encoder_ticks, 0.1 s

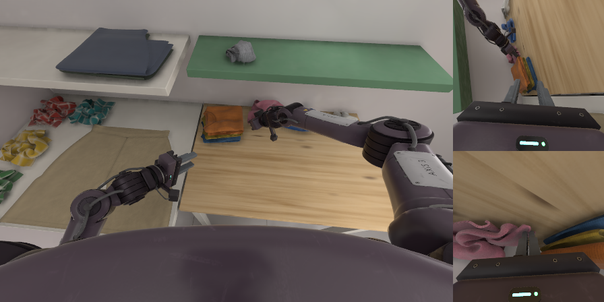R joints 69 30 -101 63 -21 -8 83, 698 -134 23, 58 30 -76, -54 84 -8, 2. L joints -33 24 8 137 -47 -25 122, 399 121 162, 65 -57 -50, -38 33 -86, 35. Torso joints 769. Base. Head 0 58. Camera 123 0 666, 53 0 -85, 0 -100 0
2835,2395,898,2763,1803,1953,2992,2,1675,2322,2144,3609,1518,1764,3432,35,769,0,0,2048,2047,2708

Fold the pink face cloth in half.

2852,2447,906,2832,1790,1961,2983,1,1673,2322,2145,3611,1519,1764,3431,35,769,0,0,2048,2047,2708
